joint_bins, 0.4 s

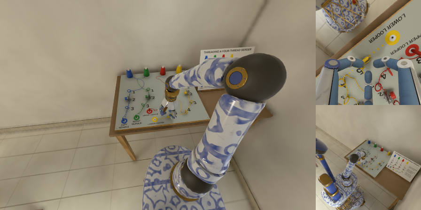R joints 42 19 52 125 -20 44 0, 415 30 824, 1 2 -100, 92 40 1, 25, tips 0 -20 132, 18 10 132, -18 10 133. Torso joints 409. Base. Head -6 51. Camera 15 143 1427, 62 -7 -78, -11 -99 0

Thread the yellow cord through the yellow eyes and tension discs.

133 133 133 129 129 124 108 45 128 128 128 128 128 128 128 128 128 128 128 128 128 128 128
